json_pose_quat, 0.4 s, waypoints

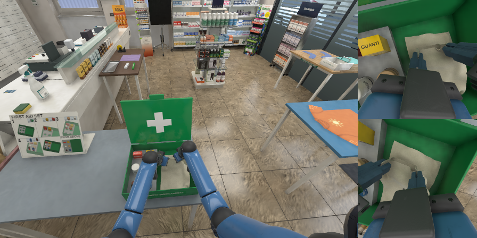R 593 -46 861, 32 18 -93, 46 -89 -1, 3. L 594 44 861, 47 -23 -85, -43 -90 1, 3. Base. Camera 114 -6 1648, 73 -6 -68, -8 -100 0
{"right": {"position": [0.593, -0.046, 0.861], "rotation": [0.051, -0.955, -0.233, -0.179], "gripper": 0.003}, "left": {"position": [0.594, 0.044, 0.861], "rotation": [0.065, 0.940, -0.209, 0.262], "gripper": 0.003}, "base": [0.000, 0.000, 0.000]}

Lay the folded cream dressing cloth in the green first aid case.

{"right": {"position": [0.628, -0.051, 0.831], "rotation": [0.025, -0.974, -0.186, -0.130], "gripper": 0.000}, "left": {"position": [0.630, 0.047, 0.829], "rotation": [0.069, 0.928, -0.227, 0.289], "gripper": 0.000}}
